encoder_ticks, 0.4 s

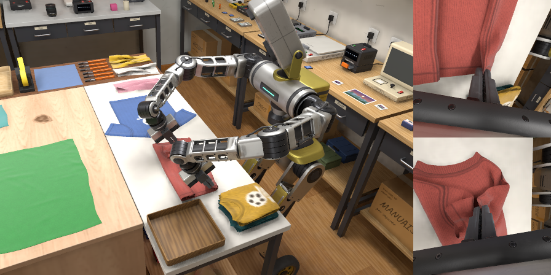R joints 94 13 -106 58 -57 102 -46, 461 -92 912, -51 1 -86, -86 1 51, 2. L joints 99 23 -118 69 -52 97 -51, 434 155 894, -54 1 -84, -84 1 54, 2. Torso joints 369. Base. Camera 905 961 1767, -39 -71 -58, -89 45 5
3122,2199,840,2704,1397,3206,1521,2,3176,2308,709,2838,1458,3146,1465,2,369,0,0,2048

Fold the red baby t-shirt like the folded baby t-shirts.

3090,2143,834,2580,1397,3247,1464,3,3149,2282,710,2771,1471,3183,1434,3,369,0,0,2048
